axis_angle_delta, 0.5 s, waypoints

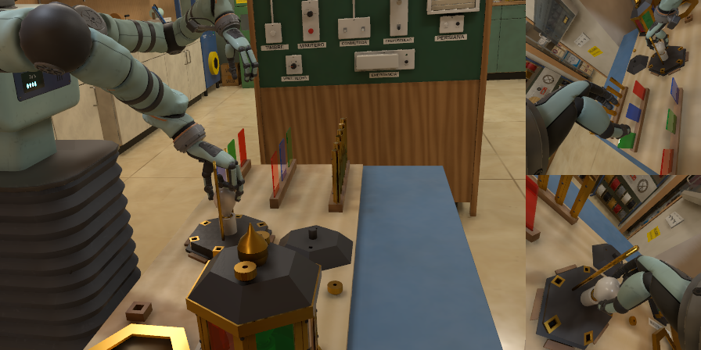R 481 -78 115, 0 0 -100, 99 -17 0, 27, tips 10 12 105, 14 66 106, 5 37 60. L 445 257 288, 0 -1 -100, -78 62 -1, 42, tips 12 -12 105, 17 -67 106, 3 -66 105. Base. Camera 772 -941 491, -22 91 -35, 97 21 -8

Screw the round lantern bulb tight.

right position: 0.0 0.0 0.0; rotation: 0.04 0.07 -1.00 0.3; gripper: 3.3; thumb: 0.3 -0.4 0.0; index: -0.2 0.4 -0.1; middle: 0.0 -0.1 0.3
left position: 0.0 0.0 0.0; rotation: 0.99 -0.11 0.06 0.1; gripper: 4.2; thumb: 0.0 0.0 0.0; index: 0.0 0.0 0.0; middle: 0.0 0.1 0.0
